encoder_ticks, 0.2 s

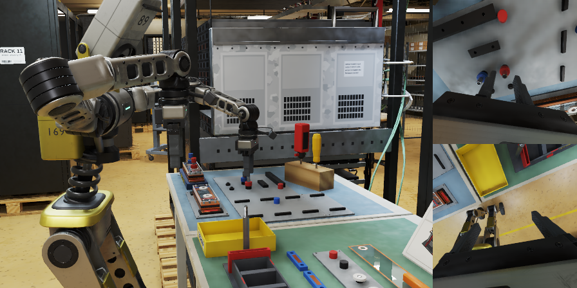R joints -8 105 32 135 -63 96 -129, 272 -297 230, 0 0 -100, 0 -100 0, 110. L joints 99 42 -112 90 -83 74 25, 490 221 64, 0 0 -100, -36 -93 0, 38. Torso joints 432. Base. Camera 339 -1243 424, 3 98 -17, 100 -3 -2
1952,3238,2414,3579,1328,3138,583,110,3173,2524,776,3072,1101,2895,2334,38,432,0,0,2048

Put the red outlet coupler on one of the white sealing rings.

1952,3237,2414,3579,1328,3138,582,110,3150,2523,770,3071,1083,2868,2338,38,432,0,0,2048
